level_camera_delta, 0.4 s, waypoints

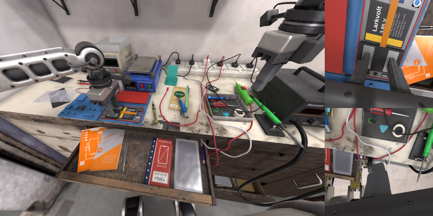R 257 162 248, 0 100 0, 95 0 31, 0. L -199 317 311, 0 100 0, -14 0 -99, 32. Base. Head -8 45. Camera 432, 0 71 71, 100 0 0

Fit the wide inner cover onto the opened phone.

R500499501500500500501 L486482512500500500500 B500500500
